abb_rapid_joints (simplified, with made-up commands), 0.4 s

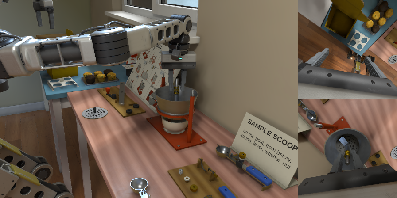R joints 105 53 -101 68 -82 94 -39, 524 -396 171, 0 0 -100, -80 60 0, 28. L joints -13 119 27 93 119 -99 24, 380 420 299, 0 0 -100, 16 -99 0, 110. Torso joints 295. Base. Camera -92 -1003 494, 58 71 -39, 78 -63 1
T_ROB_R: MoveAbsJ [104.9,52.7,-101.4,67.6,-82.0,93.9,-38.8], v10, fine, tool0;
T_ROB_R: g_MoveTo 28.5;
T_ROB_L: MoveAbsJ [-13.3,119.0,26.5,92.8,119.3,-98.7,24.4], v10, fine, tool0;
T_ROB_L: g_MoveTo 110.0;
Set_torso [295.4];
Set_base [0.0,0.0,0.0];

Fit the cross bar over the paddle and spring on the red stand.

T_ROB_R: MoveAbsJ [110.9,49.8,-101.7,65.0,-79.8,99.5,-38.4], v150, fine, tool0;
T_ROB_L: MoveAbsJ [-13.3,119.1,26.6,92.7,119.4,-98.8,24.4], v10, fine, tool0;
Set_base [-0.1,0.0,0.0];
